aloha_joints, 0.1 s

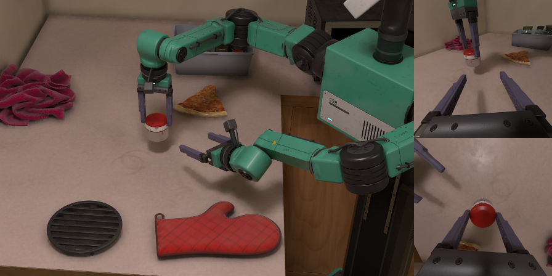R joints -15 84 23 108 87 -100 158, 385 -458 112, -1 1 -100, 61 -79 -1, 60. L joints 87 -2 -110 92 118 3 149, 355 -320 100, -7 -95 -31, -100 7 1, 80. Torso joints 798. Camera 1288 767 1181, -53 -60 -60, -76 65 2
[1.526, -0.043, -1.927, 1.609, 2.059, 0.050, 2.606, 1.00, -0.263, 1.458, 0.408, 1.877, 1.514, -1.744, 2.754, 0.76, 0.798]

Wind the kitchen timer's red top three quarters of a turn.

[1.526, -0.029, -1.924, 1.624, 2.057, 0.047, 2.602, 1.00, -0.372, 1.759, 0.298, 1.590, 1.748, -1.494, 2.564, 0.60, 0.798]
